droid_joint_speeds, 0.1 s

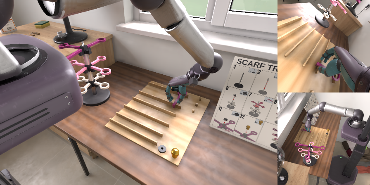R joints 0 96 -29 47 -111 -74 35, 583 -15 57, -3 -2 -100, -21 98 -1, 22, tips 15 28 125, 24 66 125, 6 65 125, -10 40 66, -21 39 60. Torso joints 891. Base. Camera 51 -325 563, 55 57 -61, 70 -71 -3

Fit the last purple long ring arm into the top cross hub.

[0.04, 0.12, 0.00, -0.15, 0.01, 0.01, 0.03, 0.77, 0.000, 0.000, 0.000, 0.000, 0.000, 0.000, 0.000, 0.000, 0.000, 0.000, 0.000, 0.000, 0.000, 0.000, 0.000, 0.000, 0.000, 0.000, 0.00]
